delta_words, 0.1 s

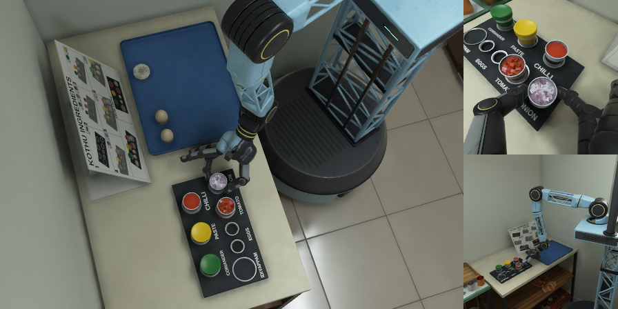R 55 1647 546, -38 74 -56, -83 0 56, 47, tips 0 -33 176, 30 126 156, 0 37 178, -30 126 155. Camera 1702, 5 93 36, 100 -6 0

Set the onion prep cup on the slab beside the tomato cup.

R down 1 tipaway 0 close 15t500499499i500500500m500499499r500500501
